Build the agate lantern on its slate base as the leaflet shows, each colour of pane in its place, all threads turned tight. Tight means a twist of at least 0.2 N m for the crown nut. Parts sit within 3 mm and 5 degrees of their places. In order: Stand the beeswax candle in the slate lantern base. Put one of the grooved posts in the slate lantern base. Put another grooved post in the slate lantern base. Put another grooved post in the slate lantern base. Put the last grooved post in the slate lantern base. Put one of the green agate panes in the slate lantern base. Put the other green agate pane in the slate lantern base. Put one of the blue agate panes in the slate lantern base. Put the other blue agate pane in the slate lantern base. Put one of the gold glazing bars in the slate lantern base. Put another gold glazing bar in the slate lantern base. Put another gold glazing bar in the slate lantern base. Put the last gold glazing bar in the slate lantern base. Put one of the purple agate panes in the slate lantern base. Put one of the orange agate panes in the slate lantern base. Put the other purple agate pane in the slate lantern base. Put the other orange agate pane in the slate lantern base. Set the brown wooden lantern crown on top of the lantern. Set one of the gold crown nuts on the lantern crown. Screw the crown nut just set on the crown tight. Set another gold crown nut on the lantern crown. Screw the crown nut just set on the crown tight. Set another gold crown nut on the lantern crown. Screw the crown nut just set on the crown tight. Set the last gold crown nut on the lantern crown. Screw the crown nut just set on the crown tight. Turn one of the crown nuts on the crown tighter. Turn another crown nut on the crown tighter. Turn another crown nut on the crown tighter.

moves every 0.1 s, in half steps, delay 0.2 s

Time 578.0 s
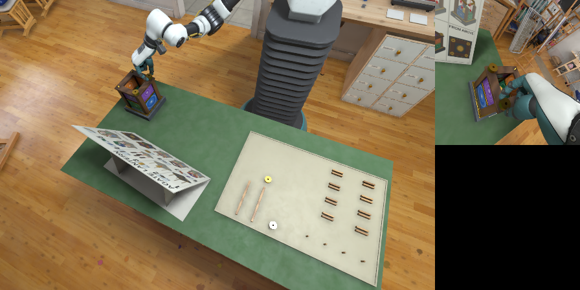C562 R420663421500600502405500469001t502535625i529558626m507545569r490542562l479540556e486647488

Rt512508498i494491496
Rt512509497i493491496
Rt512510497i493490496
Rt512512496i494489496
Rt511513496i496488496
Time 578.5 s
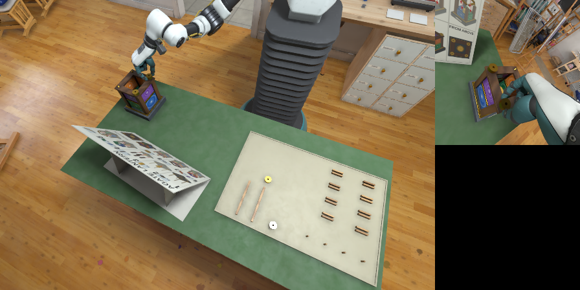C562 R420663421500600502405500469007t508531625i522562626m507545569r490542562l479540556e486647488

hold
Rt503499500i498501500
Rt501496500i499504500
Rt500496500i499504500
Rt496497499i504503499
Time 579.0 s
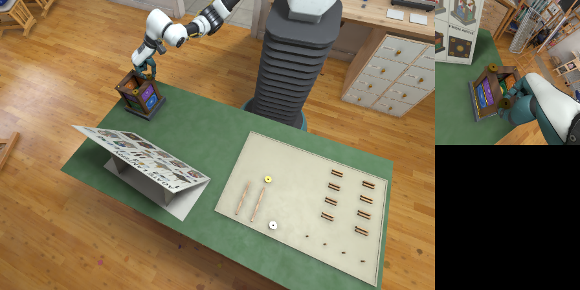C562 R420663421500600502405500469011t517529625i515565626m507545569r490542562l479540556e486647488

Rt489500500i510500500
Rt484505500i514495500
Rt486507500i513493500
Rt494509499i506492499
Rt504511499i498490498
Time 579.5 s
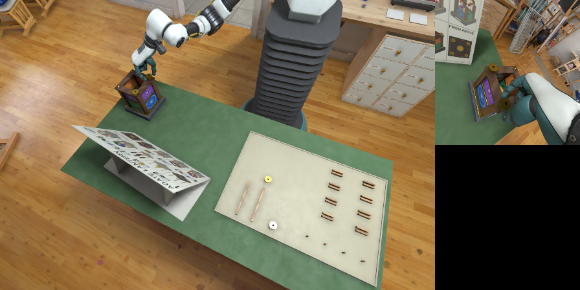C562 R420663421500600502405500469013t504527625i527565626m507545569r490542562l479540556e486647488

Rt509513499i493487497
Rt511508500
Ri494491497
Rt511508499
Rt511508498i494491496
